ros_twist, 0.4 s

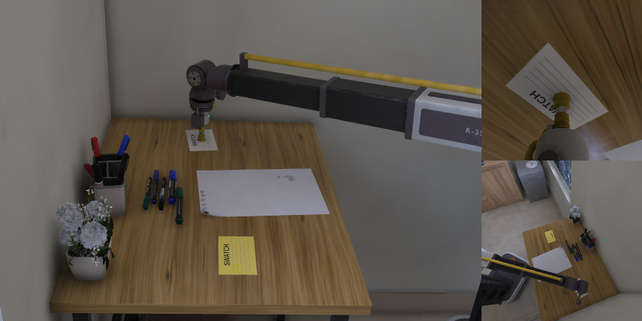R 223 -883 0, 0 0 -100, -42 91 0, 40. Camera 1293 208 786, -66 -58 -49, -68 73 5

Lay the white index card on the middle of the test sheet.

twist: {linear: {x: 0.000, y: -0.001, z: -0.005}, angular: {x: 0.00, y: 0.00, z: 0.00}}
gripper: {position: 0.000}
